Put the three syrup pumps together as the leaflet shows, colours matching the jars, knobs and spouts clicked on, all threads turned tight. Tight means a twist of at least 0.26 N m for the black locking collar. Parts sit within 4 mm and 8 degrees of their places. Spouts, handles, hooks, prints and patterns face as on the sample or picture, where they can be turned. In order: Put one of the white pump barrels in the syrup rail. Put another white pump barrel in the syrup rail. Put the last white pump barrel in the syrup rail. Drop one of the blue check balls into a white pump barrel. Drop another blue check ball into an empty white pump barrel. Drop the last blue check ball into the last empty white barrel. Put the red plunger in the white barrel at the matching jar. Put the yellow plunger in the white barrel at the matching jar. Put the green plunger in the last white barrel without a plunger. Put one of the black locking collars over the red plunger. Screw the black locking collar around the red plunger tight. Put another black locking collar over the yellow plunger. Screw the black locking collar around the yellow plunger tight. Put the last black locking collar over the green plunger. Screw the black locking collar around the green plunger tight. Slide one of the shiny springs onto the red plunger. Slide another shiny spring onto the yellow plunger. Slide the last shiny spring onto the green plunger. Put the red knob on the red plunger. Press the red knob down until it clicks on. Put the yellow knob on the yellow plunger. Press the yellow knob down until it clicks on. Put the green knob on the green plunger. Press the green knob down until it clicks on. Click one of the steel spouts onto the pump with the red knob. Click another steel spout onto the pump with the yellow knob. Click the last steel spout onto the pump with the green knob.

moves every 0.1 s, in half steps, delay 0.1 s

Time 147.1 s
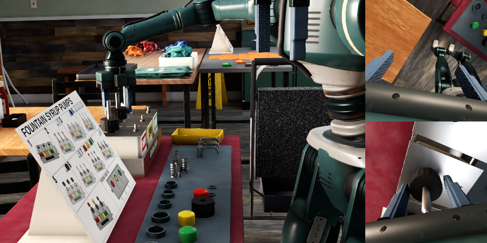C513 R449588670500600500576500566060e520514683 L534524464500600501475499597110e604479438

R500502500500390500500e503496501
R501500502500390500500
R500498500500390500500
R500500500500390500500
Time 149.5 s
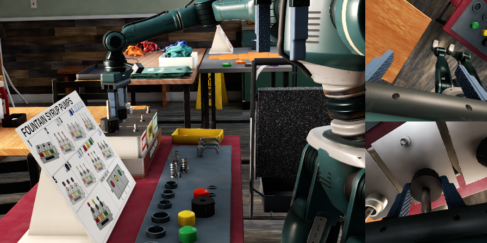C513 R449589670500600499450500413050e520514683 L534524464500600501475499597110e604479438

R500500500500610500500
R500500500500610500500
R500500500500610500500e496496500
R500500500500610500500
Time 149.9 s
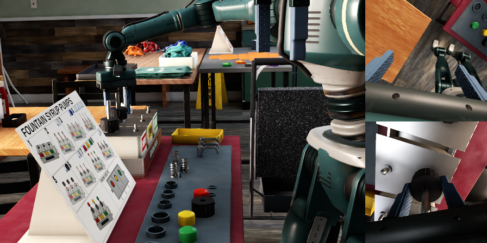C513 R449589670500600499402500479050e520514683 L534524464500600501475499597110e604479438

R500500500500610500500
R500500500500610500500
R501500502500608500500
R501500502500608500500e498492501
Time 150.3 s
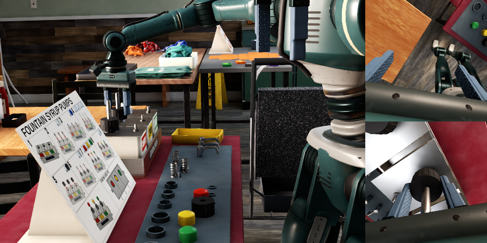C513 R448589670500600499418500558050e520515683 L534524464500600501475499597110e604479438

R500500500500610500500
R500500500499610498500
R500500500499610498500
R500500500500610500500
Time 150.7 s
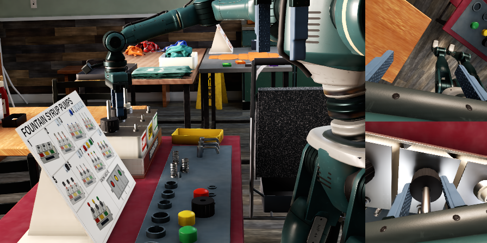C513 R448589670500600500488500599050e520514683 L534524464500600501475500597110e604479438

R502500499500610500500
R502500499499610498500
R500500500499610498500e495496498
R500500500500610500500
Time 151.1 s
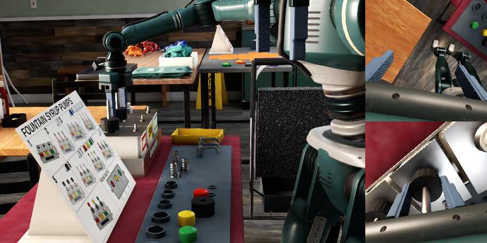C513 R448589670500600500566500575050e520514683 L534524464500600500475500597110e604478438

R500500500500610500500
R500500500500610500500
R500500500500610500500
R500500500500610500500e496494500
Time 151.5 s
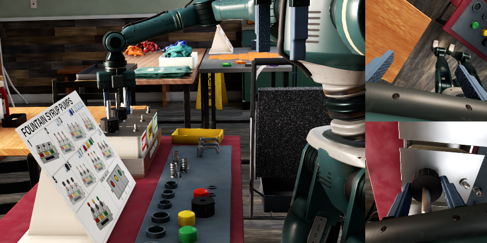C513 R449589670500600500600500502050e520515683 L534524464500600501475499597110e604478438

R500500500500610500500
R500500500500610500500
R500500500500608500500
R500500500500602500500
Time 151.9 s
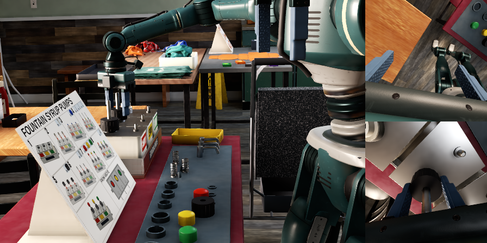C513 R449589670500600500569499427050e520514683 L534524464500600501475499597110e604478438

R500500500500564500500
R500500500500522500500
hold
hold
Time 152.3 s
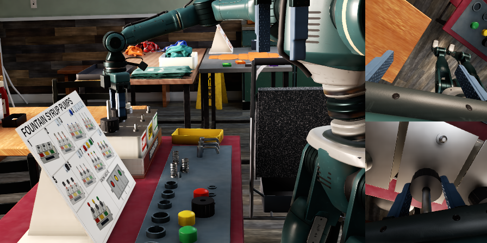C513 R449589670500600500545499411050e520514683 L534524464500600501475499597110e604478438

R500500500500498500510
R500500500500488500500
R500500500500450500500
R500500500500412500500
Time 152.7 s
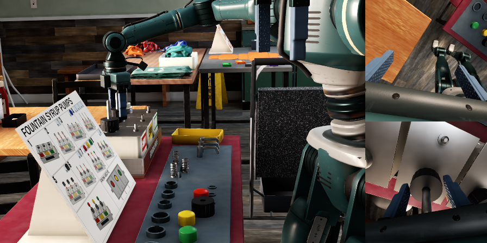C513 R449589670500600500560500420060e520514683 L534524464500600501475499597110e604478438

R500500500500394500500e496496500
R500500500500392500500
R499500498500390500500
R500500500500390500500
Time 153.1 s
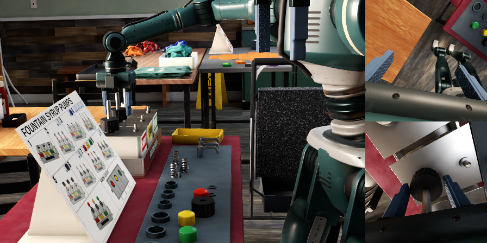C513 R449589670500600500599500489060e520514683 L534524464500600501475499597110e604479438

R500500500500390500500
R501500502500392500500
R500500500500392500500e496496500
R500500500500390500500
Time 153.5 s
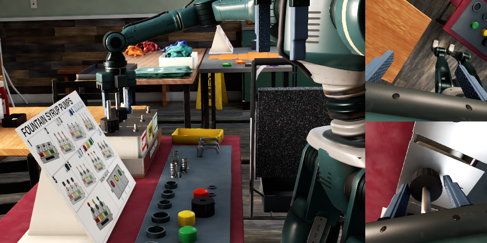C513 R449589670500600500575500566060e520514683 L534524464500600501475499597110e604478438

R499498498500390500500
R500500500499392498500
R501502502499390498500
R500500500500390500500
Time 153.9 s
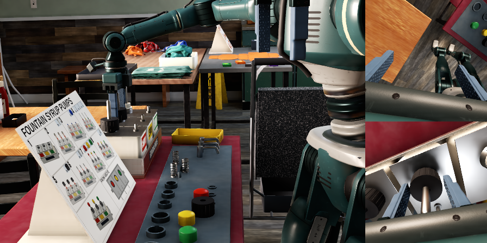C513 R449589670501600499502501600060e520515683 L534524464500600500475500597110e604478438

R500500500500392500500e500496500
R500500500500392500500
R500500500500390500500
R500500500500390500500
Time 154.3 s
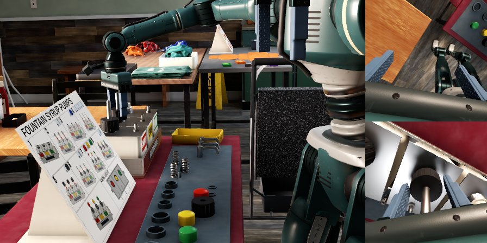C513 R449589670501600500427501569060e520515683 L534524464500600501475499597110e604478438

R500500500500390500500
R500500500500390500500e503494501
R500500500500392500500
R500500500498392501500
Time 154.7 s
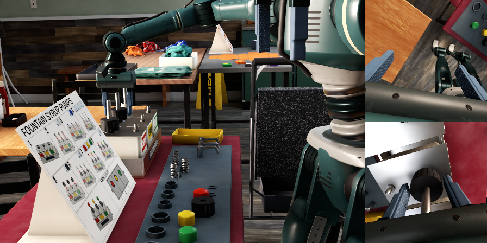C513 R449589670500600500400500492060e520514683 L534524464500600501475499597110e604478438

R500500500500390500500
R501500502500390500500
R500500500500390500500
R500500500500392500500e503494501
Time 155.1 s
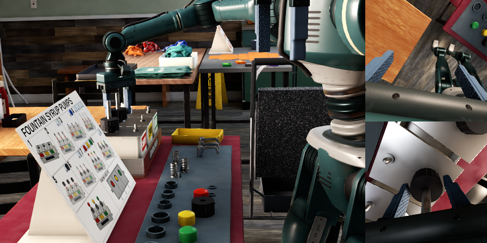C513 R449589670501600500439500421060e520515683 L534524464500600501475499597110e604478438

R500500500500392500500
R498500501500398500486
R500500500500438500500
R500500500500490500500
